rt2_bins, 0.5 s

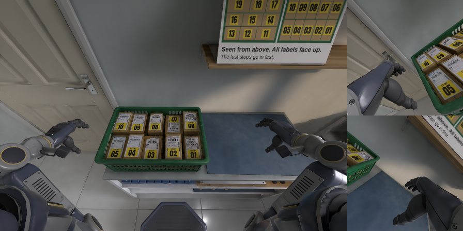R 385 -375 279, 24 0 -97, 97 4 24, 91, tips 15 -6 124, 21 100 126, 4 100 125, -12 100 122, -27 100 104. L 382 382 277, 25 -1 -97, -97 -1 -25, 90, tips 15 6 125, 21 -99 125, 4 -99 125, -13 -99 121, -28 -100 105. Base. Head 0 50. Camera 109 0 749, 64 0 -77, 0 -100 0

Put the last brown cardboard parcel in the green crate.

0 128 122 129 130 128 121 12 128 128 128 128 128 128 128 128 128 128 128 128 128 128 128 128 128 128 128 128 128 15 128 128 128 128 128 128 128 128 128 128 128 128 128 128 128 128 128 128 128 128
